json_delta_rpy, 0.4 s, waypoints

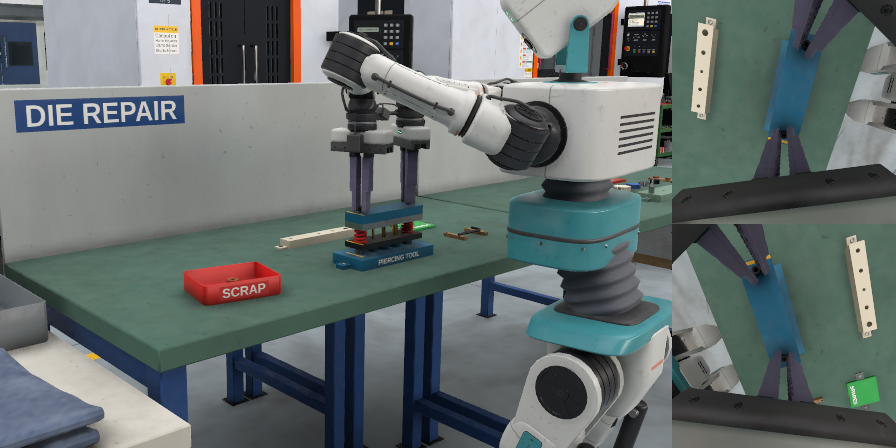R 449 -5 134, 0 0 -100, 85 -53 0, 11. L 467 143 133, 0 0 -100, -97 -25 0, 12. Base. Camera -593 1431 448, 65 -73 -21, -75 -66 1

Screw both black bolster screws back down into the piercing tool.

{"right": {"position": {"x": -0.1, "y": 0.1, "z": 0.0}, "rotation": {"roll": 0.0, "pitch": 0.0, "yaw": -36.2}, "grip": 0.06}, "left": {"position": {"x": 0.0, "y": 0.0, "z": 1.0}, "rotation": {"roll": 0.1, "pitch": 0.0, "yaw": -36.2}, "grip": 0.06}}
